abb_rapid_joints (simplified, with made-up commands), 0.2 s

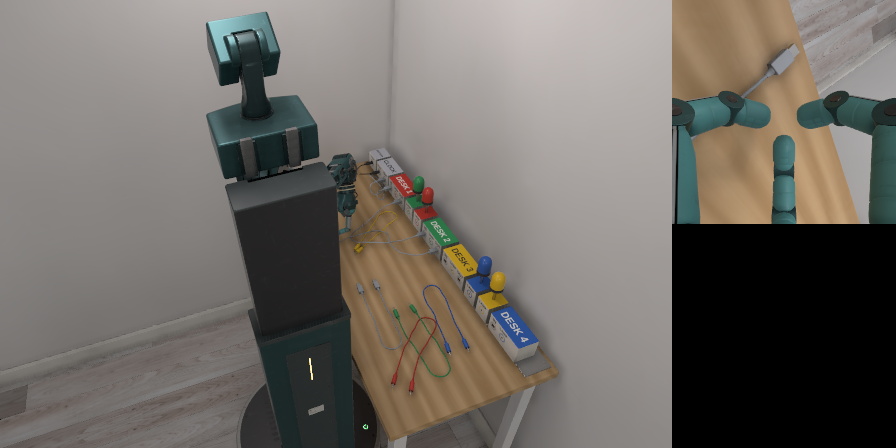R joints 42 37 47 -19 -113 -95, 372 -235 69, -7 57 -82, 78 54 31, 24, tips 0 -21 136, 17 10 136, -17 10 136. Torso joints 719. Base. Camera -905 149 1287, 71 -23 -67, -34 -94 -4
MoveAbsJ [42.1,36.9,47.2,-19.5,-112.7,-95.0], v10, fine, tool0;
g_MoveTo 24.0;
Set_thumb [0.0,-20.6,136.4];
Set_index [17.4,10.1,136.2];
Set_middle [-17.5,10.1,136.5];
Set_torso [718.8];
Set_base [0.0,0.0,0.0];

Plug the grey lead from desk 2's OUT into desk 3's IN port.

MoveAbsJ [40.5,36.8,46.5,-21.2,-112.5,-96.3], v40, fine, tool0;
g_MoveTo 23.8;
Set_index [17.5,10.2,136.1];
Set_middle [-17.3,9.7,136.1];
